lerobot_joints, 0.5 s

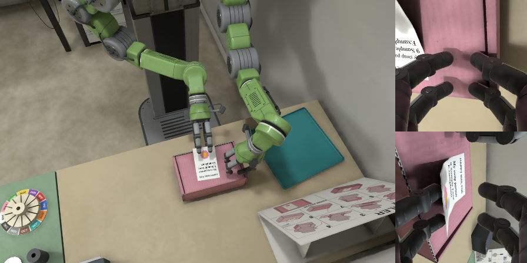R joints -45 -50 79 68 -33 -74 86, 507 -29 897, 87 -15 -47, 46 -8 88, 36, tips 18 -26 146, 18 25 147, -18 26 147, -18 -26 147. L joints -7 23 36 52 144 142 37, 591 55 872, -5 -31 -95, 19 93 -31, 16, tips 18 16 147, 18 -16 147, -18 -16 147, -18 16 146. Torso joints 666. Base. Camera 925 -188 1826, -46 15 -88, 30 95 1
{"right_j1.pos": -44.9, "right_j2.pos": -49.9, "right_j3.pos": 78.7, "right_j4.pos": 68.2, "right_j5.pos": -33.3, "right_j6.pos": -74.1, "right_j7.pos": 85.9, "right_grip.pos": 28, "right_thumb_x.pos": 18.3, "right_thumb_y.pos": -26.1, "right_thumb_z.pos": 146.4, "right_index_x.pos": 18.4, "right_index_y.pos": 25.5, "right_index_z.pos": 147.1, "right_middle_x.pos": -18.4, "right_middle_y.pos": 25.9, "right_middle_z.pos": 146.8, "right_ring_x.pos": -18.4, "right_ring_y.pos": -25.7, "right_ring_z.pos": 146.5, "left_j1.pos": -7.2, "left_j2.pos": 23.0, "left_j3.pos": 35.5, "left_j4.pos": 51.7, "left_j5.pos": 143.8, "left_j6.pos": 142.0, "left_j7.pos": 37.3, "left_grip.pos": 13, "left_thumb_x.pos": 18.4, "left_thumb_y.pos": 15.9, "left_thumb_z.pos": 146.7, "left_index_x.pos": 18.4, "left_index_y.pos": -16.0, "left_index_z.pos": 146.9, "left_middle_x.pos": -18.4, "left_middle_y.pos": -16.2, "left_middle_z.pos": 146.6, "left_ring_x.pos": -18.4, "left_ring_y.pos": 16.4, "left_ring_z.pos": 146.5, "t1.pos": 665.6, "forward.pos": 0.0, "left.pos": 0.0, "turn_left.pos": 0.0}

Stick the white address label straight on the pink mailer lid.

{"right_j1.pos": -41.9, "right_j2.pos": -50.7, "right_j3.pos": 81.4, "right_j4.pos": 68.0, "right_j5.pos": -26.3, "right_j6.pos": -73.3, "right_j7.pos": 78.5, "right_grip.pos": 28, "right_thumb_x.pos": 18.3, "right_thumb_y.pos": -26.1, "right_thumb_z.pos": 146.4, "right_index_x.pos": 18.4, "right_index_y.pos": 25.6, "right_index_z.pos": 147.0, "right_middle_x.pos": -18.4, "right_middle_y.pos": 25.6, "right_middle_z.pos": 146.9, "right_ring_x.pos": -18.4, "right_ring_y.pos": -25.8, "right_ring_z.pos": 146.5, "left_j1.pos": -7.3, "left_j2.pos": 23.1, "left_j3.pos": 35.3, "left_j4.pos": 51.6, "left_j5.pos": 143.9, "left_j6.pos": 141.7, "left_j7.pos": 37.4, "left_grip.pos": 14, "left_thumb_x.pos": 18.4, "left_thumb_y.pos": 17.7, "left_thumb_z.pos": 146.8, "left_index_x.pos": 18.4, "left_index_y.pos": -15.3, "left_index_z.pos": 147.5, "left_middle_x.pos": -18.4, "left_middle_y.pos": -16.4, "left_middle_z.pos": 146.5, "left_ring_x.pos": -18.4, "left_ring_y.pos": 18.8, "left_ring_z.pos": 147.5, "t1.pos": 665.4, "forward.pos": 0.0, "left.pos": -0.1, "turn_left.pos": 0.0}
